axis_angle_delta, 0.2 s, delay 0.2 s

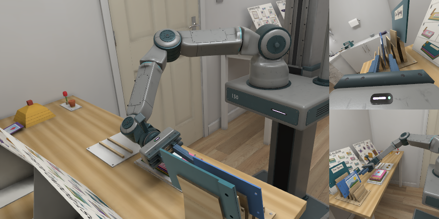R 615 191 110, -10 99 -8, 96 7 -27, 26. Base. Camera 939 645 515, -47 -78 -41, -83 55 -9

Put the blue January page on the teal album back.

position: 0.3 0.5 0.3; rotation: 0.75 -0.12 0.65 6.3
